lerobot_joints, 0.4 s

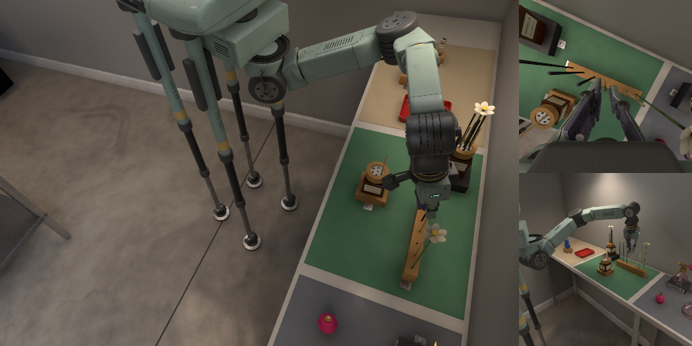R joints -34 113 81 90 80 100 81, 771 -94 159, 19 15 -97, 67 -74 1, 14. Torso joints 618. Base. Camera 830 -571 868, -47 36 -81, 73 68 -12
{"j1.pos": -34.4, "j2.pos": 113.3, "j3.pos": 80.9, "j4.pos": 90.1, "j5.pos": 80.4, "j6.pos": 100.2, "j7.pos": 81.0, "grip.pos": 12, "t1.pos": 618.1, "forward.pos": 0.0, "left.pos": 0.0, "turn_left.pos": 0.0}

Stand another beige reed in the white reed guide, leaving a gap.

{"j1.pos": -34.4, "j2.pos": 113.2, "j3.pos": 80.9, "j4.pos": 90.0, "j5.pos": 80.3, "j6.pos": 100.2, "j7.pos": 81.1, "grip.pos": 0, "t1.pos": 618.1, "forward.pos": -0.1, "left.pos": -0.1, "turn_left.pos": 0.0}
